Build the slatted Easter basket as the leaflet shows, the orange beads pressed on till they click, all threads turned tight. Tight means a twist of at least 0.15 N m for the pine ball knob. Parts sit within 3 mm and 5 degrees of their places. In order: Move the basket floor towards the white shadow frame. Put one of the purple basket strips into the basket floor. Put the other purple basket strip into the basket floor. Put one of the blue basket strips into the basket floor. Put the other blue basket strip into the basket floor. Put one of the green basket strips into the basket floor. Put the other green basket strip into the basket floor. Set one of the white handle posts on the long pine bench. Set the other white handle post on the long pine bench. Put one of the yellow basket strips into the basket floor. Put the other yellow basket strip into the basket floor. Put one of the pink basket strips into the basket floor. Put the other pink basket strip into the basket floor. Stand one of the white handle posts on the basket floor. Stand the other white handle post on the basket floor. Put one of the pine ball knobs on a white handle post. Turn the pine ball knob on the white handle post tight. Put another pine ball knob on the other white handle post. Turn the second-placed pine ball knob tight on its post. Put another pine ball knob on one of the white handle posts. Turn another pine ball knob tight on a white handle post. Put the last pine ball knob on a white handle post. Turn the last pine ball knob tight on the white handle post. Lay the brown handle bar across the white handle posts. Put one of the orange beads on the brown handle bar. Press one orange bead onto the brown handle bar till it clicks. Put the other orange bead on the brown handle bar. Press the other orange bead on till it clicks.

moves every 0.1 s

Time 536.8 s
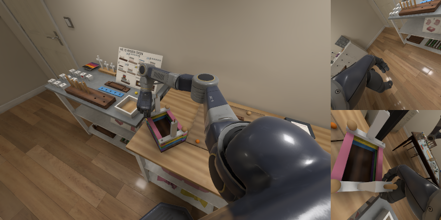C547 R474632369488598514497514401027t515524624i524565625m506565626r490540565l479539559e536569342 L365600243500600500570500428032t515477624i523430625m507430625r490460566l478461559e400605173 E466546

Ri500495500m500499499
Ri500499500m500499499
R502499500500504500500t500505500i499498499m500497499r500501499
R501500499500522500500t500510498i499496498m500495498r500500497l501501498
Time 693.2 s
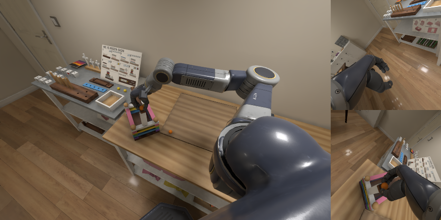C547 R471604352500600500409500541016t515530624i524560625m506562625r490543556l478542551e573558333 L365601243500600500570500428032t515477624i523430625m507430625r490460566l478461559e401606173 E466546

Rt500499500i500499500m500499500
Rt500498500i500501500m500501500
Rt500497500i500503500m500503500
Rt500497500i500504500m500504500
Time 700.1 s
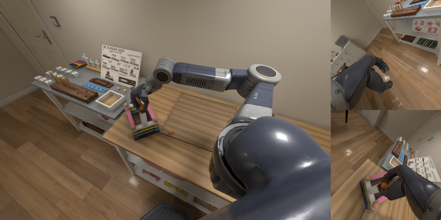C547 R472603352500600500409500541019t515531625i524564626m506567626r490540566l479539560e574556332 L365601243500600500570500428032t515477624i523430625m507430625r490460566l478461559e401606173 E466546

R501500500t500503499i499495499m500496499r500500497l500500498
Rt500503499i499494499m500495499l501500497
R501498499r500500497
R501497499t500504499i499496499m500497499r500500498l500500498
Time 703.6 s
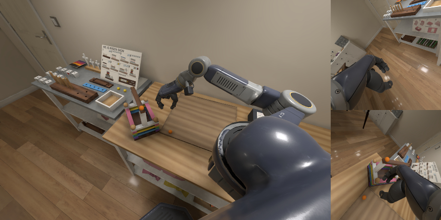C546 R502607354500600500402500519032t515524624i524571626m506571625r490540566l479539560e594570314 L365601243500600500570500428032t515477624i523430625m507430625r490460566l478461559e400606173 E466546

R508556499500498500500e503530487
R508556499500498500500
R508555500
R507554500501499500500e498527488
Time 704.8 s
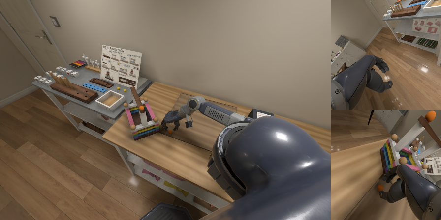C546 R507650354500600500401500515032t515524624i524571626m506571625r490540566l479539560e593593304 L365601243500600500570500428032t515477624i523430625m507430625r490460566l478461559e401606173 E466546

R501499499
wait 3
R500504500
R500508500
R501511500
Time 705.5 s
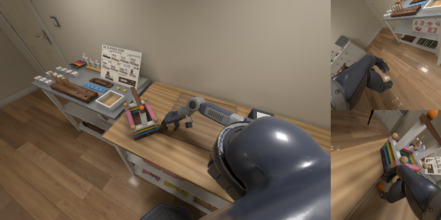C546 R507652355500600500401500515032t515524624i524571626m506571625r490540566l479539560e592594304 L365601243500600500570500428032t515477624i523430625m507430625r490460566l478461559e401606173 E466546

R501512499501500500500e498503499
R501511499
R501509500
R500506500
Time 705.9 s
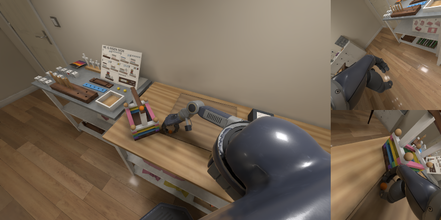C546 R508657355500600500401500515032t515524624i524571626m506571625r490540566l479539560e592596303 L365601243500600500570500428032t515477624i523430625m507430625r490460566l478461559e401606173 E466546

R500504499
R500502499
hold
hold
Rt500505500i500495500m500495500
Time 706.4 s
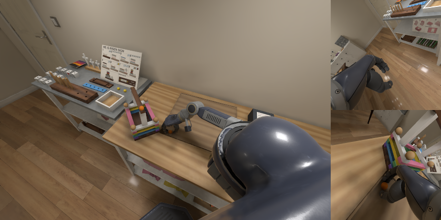C547 R507659355500600500401500515032t515524624i523570625m506571625r490540566l479539560e591597303 L365601243500600500570500428032t515477624i523430625m507430625r490460566l478461559e401606173 E466546

hold
Ri500495500m500495500
Rt500504500i500495500m500495500
Rt500504500i500495500m500495500
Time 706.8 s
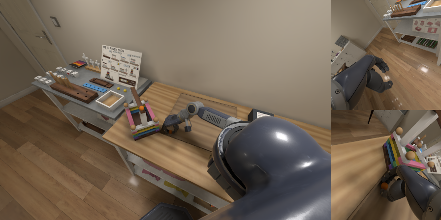C546 R507659355500600500401500515020t515529624i523563626m506564626r490540566l479539560e591597303 L365601243500600500570500428032t515477624i523430625m507430625r490460566l478461559e401606173 E466546

Ri500495500m500495500
Rt500499500i500495500m500500499
Rt500504499i500499499m500498499
Rt501509497i500498498m500496498r500500498l500501498
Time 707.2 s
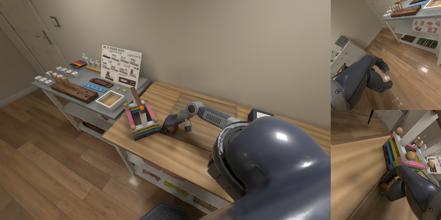C546 R507659355500600500401500515019t515528625i524560626m506563625r490540566l479539560e591597303 L365601243500600500570500428032t515477624i523430625m507430625r490460566l478461559e401606173 E466546

Rt501512497i500498499m500495499r500500497l501500497
R501496499t501509498
R500491500t500507498m500495498r500500497l501500497
R498480501t500506499i499496499r500500497
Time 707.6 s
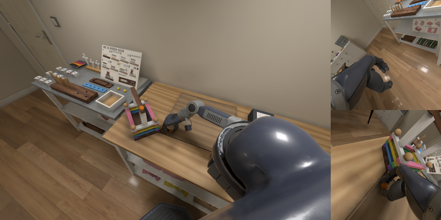C546 R507656355500600501401500515016t515531624i524560625m506563626r490540562l479539556e592596304 L365601243500600500570500428032t515477624i523430625m507430625r490460566l478461559e401606173 E466546

R496466502l500500498
R494454504500501500500i499497499r500500497l500500498e503477515
R491447506e502471519
R490444507500501500500t500508498r500501497l500501498e498471520
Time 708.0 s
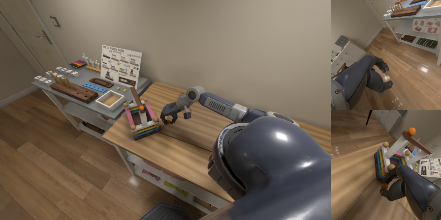C546 R504635357500600501401500516016t515530624i524560625m506563625r490540559l479540554e593587309 L365601243500600500570500428032t515477624i523430625m507430625r490460566l478461559e401606173 E466546

R489443507500502500500e495472520
R489443507t501510497m500495498r500501498l500501498e494470520
R490443507499501500500t500508498r500501498e493469519
R488445508499502500500t500509498l500501499e488469520
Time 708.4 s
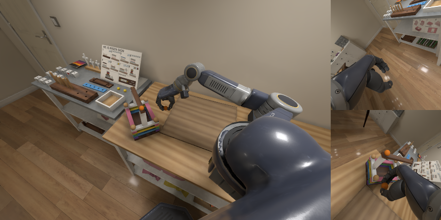C547 R499610361501600500402500519016t515531624i524560625m506563625r490541557l478541551e590573318 L365601243500600500570500428032t515477624i523430625m507430625r490460566l478461559e401606173 E466546

R485450510500502500500t500507498r500501499e485472520
R478460516500503500500r500502499e478474523
R468473523500505501500e469478527
R461485529500506501500e462484528
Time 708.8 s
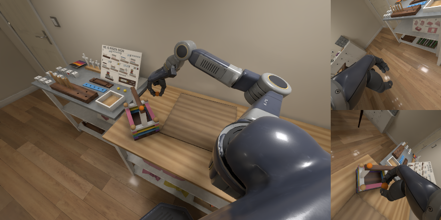C546 R487594370500600500403500525016t515531624i524560625m507563625r490543556l478541551e581561328 L365601243500600500570500428032t515477624i523430625m507430625r490460566l478461559e400606173 E466546

R457494532500506500500e458489526
R454500533501506500500t500509498e452491525
R454503534501506500500t500510498i499496499m499494498e450495521
R455504533501507500500t500511497e450497516
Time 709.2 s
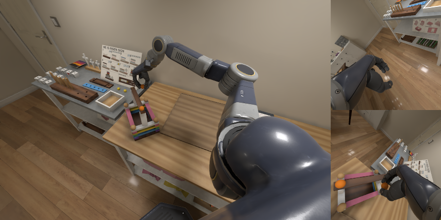C547 R467595384501600499406501533016t515531624i523560625m506563625r490543556l478541551e561558338 L365602243500600500570500428032t515477624i523430625m507430625r490460566l478461559e401606173 E466546

R457504532502507500500t500510497e447499513
R465505527502505500500e456499507
R476508519501503500500
R487508511501502501500
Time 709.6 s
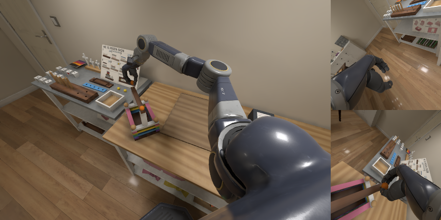C547 R454597394501600499408501539015t516531624i523560625m506563625r490543556l478541551e541557342 L365601243500600500570500428032t515477624i523430625m507430625r490460566l478461559e401606173 E466546

R497507504
R502505500t500508498
Rt499506498i500497499m501495498
hold
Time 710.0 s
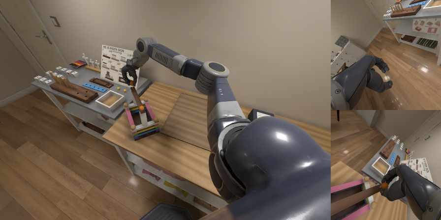C547 R452599395500600500408500540016t515531624i524560625m506563625r490543556l478541551e540558342 L365601243500600500570500428032t515477624i523430625m507430625r490460566l478461559e401606173 E466546

hold
Ri499498499
hold
hold
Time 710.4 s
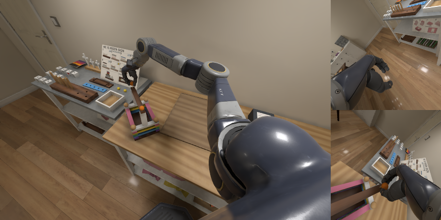C547 R452599395500600500408500540016t515530624i523560625m507563625r490543556l478541551e540558342 L365601243500600500570500428032t515477624i523430625m507430625r490460566l478461559e401606173 E466546

hold
R501501499
R500503499
R499505499
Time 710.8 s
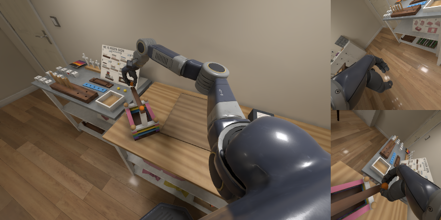C547 R452600395500600500408500540016t515530624i523560625m507563625r490543556l478541551e540559342 L365601243500600500570500428032t515477624i523430625m507430625r490460566l478461559e401606173 E466546

R500507499
R501507499
R501506499
R501504499
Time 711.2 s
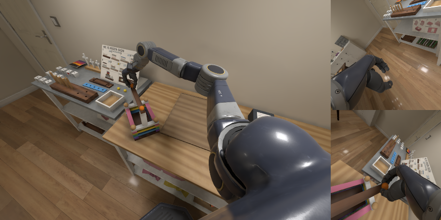C547 R452603395500600500408500540016t515531624i523560625m507563625r490543556l478541551e540561342 L365601243500600500570500428032t515477624i523430625m507430625r490460566l478461559e401606173 E466546

R501503499
R501502499
hold
hold
R501499499
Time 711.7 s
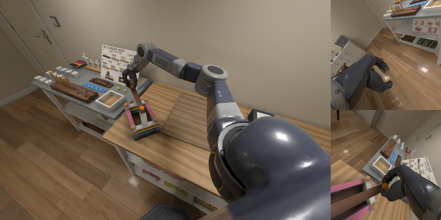C547 R452604395500600500408500540016t515531624i523560625m507563625r490543556l478541551e540561342 L365601243500600500570500428032t515477624i523430625m507430625r490460566l478461559e401606173 E466546

Rt501505499i500499500m499496499
Rt500502500m500499500
Rt500499500i500501500m500501500
Rt500498500i500502500m501502500
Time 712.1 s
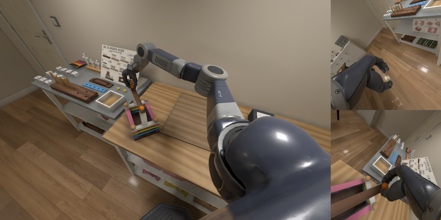C547 R452604395500600500408500540018t515529624i523560625m507564626r490543556l478541551e540561342 L365601243500600500570500428032t515477624i523430625m507430625r490460566l478461559e401606173 E466546

Rt500497500i500504500m500503500
Rt500496500i500504500m500504500
Rt500497500i500505500r500499502l500499501
Ri500504500r500498504l500499503
